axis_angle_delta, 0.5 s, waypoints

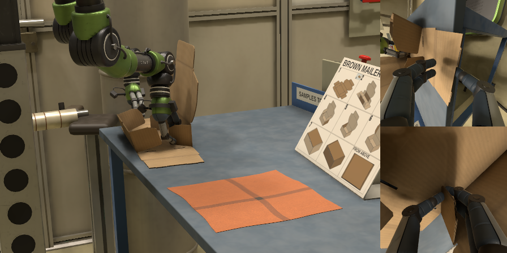R 367 11 22, 33 16 -93, 64 69 34, 0, tips 0 -6 143, 12 9 146, -12 6 146. L 356 348 20, -9 -78 -62, 7 61 -79, 29, tips 0 24 145, 12 -23 147, -12 -22 147. Base. Camera -243 -1759 536, 34 91 -25, 93 -36 -4

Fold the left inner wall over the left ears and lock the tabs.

right position: -0.2 -0.1 -0.7; rotation: -0.31 0.95 -0.02 0.7; thumb: 0.0 0.7 -0.2; index: 0.0 -1.7 -0.8; middle: 0.0 -1.7 -0.9
left position: -0.1 -1.0 3.6; rotation: -0.92 0.39 -0.06 1.0; gripper: 2.9; thumb: 0.0 0.0 0.0; index: 0.0 0.0 0.0; middle: 0.0 0.0 0.0
